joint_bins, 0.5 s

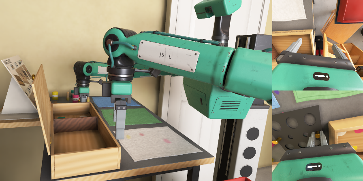R joints 78 30 -76 82 78 -96 37, 671 -159 25, 0 0 -100, -23 97 0, 18. L joints 103 69 -92 108 97 -98 40, 526 399 150, 0 0 -100, 0 100 0, 110. Torso joints 561. Base. Camera 566 925 351, -15 -97 -20, -99 14 6

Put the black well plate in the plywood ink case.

130 128 129 129 129 126 129 0 128 128 128 128 128 128 128 255 128 128 128 128
